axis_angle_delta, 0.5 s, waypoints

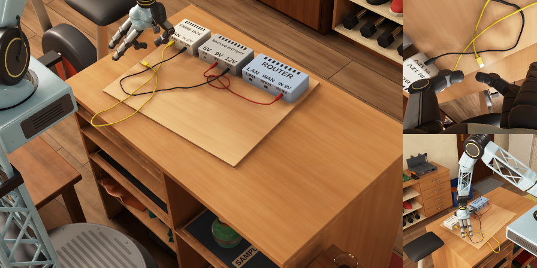R 619 191 83, -2 8 -100, -91 41 5, 23, tips 0 -24 158, 30 125 157, 0 22 160, -30 124 157. Camera -302 -1199 1380, 42 54 -72, 73 -68 -8

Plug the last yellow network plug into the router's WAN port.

position: -2.9 -0.1 -2.6; rotation: 0.07 0.03 1.00 28.4; thumb: 0.0 0.0 0.0; index: 0.0 0.0 0.0; middle: 0.0 0.0 0.0; ring: 0.0 0.0 0.0
